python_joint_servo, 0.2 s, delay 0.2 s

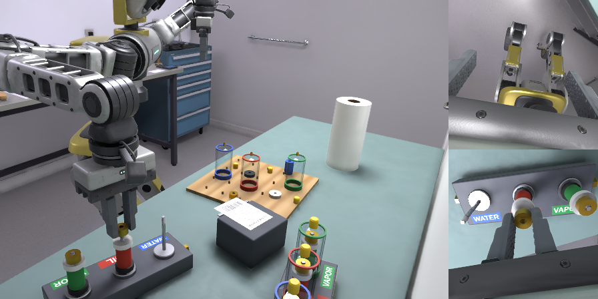R joints 74 119 -79 87 -82 88 -168, 163 -658 127, 0 0 -100, -69 -73 0, 21. L joints 125 40 -82 126 -49 97 -89, 254 115 287, 0 0 -100, 0 -100 0, 110. Torso joints 377. Base. Camera 311 -1145 476, 2 92 -39, 100 0 5
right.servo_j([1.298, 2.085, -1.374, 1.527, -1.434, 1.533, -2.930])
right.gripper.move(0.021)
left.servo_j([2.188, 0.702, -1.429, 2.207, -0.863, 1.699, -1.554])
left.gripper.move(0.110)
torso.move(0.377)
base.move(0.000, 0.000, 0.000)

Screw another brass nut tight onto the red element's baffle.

right.servo_j([1.299, 2.084, -1.408, 1.530, -1.432, 1.499, -2.927])
right.gripper.move(0.012)
